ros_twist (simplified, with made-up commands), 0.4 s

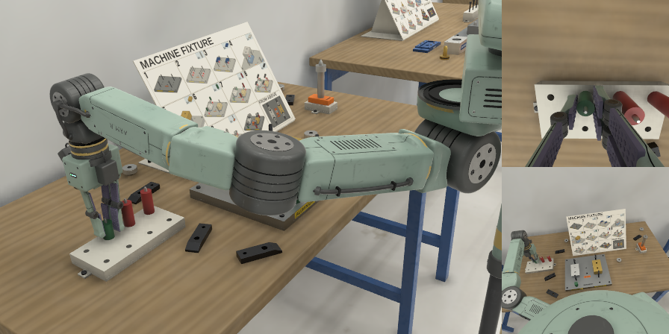R 813 189 52, 0 0 -100, -28 -96 0, 21. Base. Camera 241 872 581, 33 -83 -45, -94 -35 -6

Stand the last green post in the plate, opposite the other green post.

twist: {linear: {x: -0.001, y: -0.002, z: 0.059}, angular: {x: 0.00, y: 0.00, z: 0.00}}
gripper: {position: 0.016}
cmd_vel: {linear: {x: 0.000, y: 0.000}, angular: {z: 0.000}}
